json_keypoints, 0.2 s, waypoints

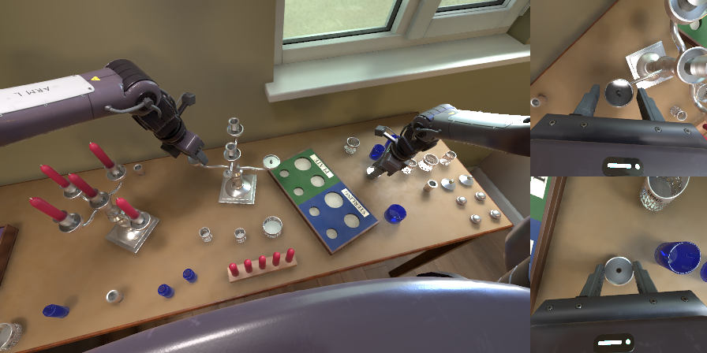R 513 -496 801, 19 18 -96, 70 -72 0, 46. L 595 70 951, 18 -19 -97, -72 -70 1, 58. Base. Camera 127 -19 1498, 54 -13 -83, -24 -97 0
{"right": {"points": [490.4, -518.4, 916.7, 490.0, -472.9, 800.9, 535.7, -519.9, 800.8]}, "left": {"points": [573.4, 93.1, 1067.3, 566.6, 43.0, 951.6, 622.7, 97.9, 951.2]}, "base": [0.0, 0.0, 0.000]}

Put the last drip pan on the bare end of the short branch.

{"right": {"points": [489.9, -509.8, 947.0, 492.1, -466.8, 831.2, 533.0, -508.8, 831.2]}, "left": {"points": [561.1, 85.6, 1092.8, 560.0, 39.5, 976.5, 606.4, 92.5, 976.4]}, "base": [0.0, -0.1, 0.000]}
